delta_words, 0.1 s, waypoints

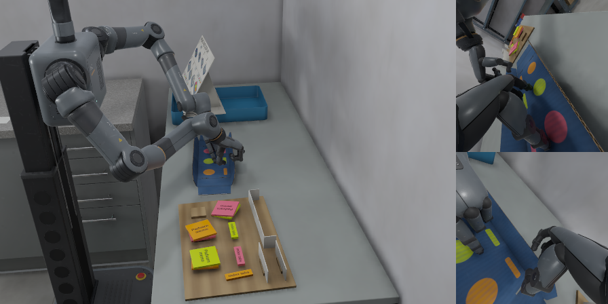R -11 864 1515, -2 100 -1, 92 2 40, 23, tips 17 18 107, 26 71 107, 6 44 75, -13 40 67. L -74 894 1657, 31 95 3, -15 1 99, 71, tips 17 12 122, 29 -108 123, 6 -44 75, -13 -40 67. Base. Camera 909, -1 47 88, 100 3 0

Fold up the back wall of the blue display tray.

R left 32 down 4 tipnear 1 ccw 1 tipleft 1 close 2t500500500i500497501m500500500r500500500 L right 1 down 16 away 7 tipaway 1 ccw 2 tipleft 1 close 14t510497501i500502500m500500500r500500500 B500500499
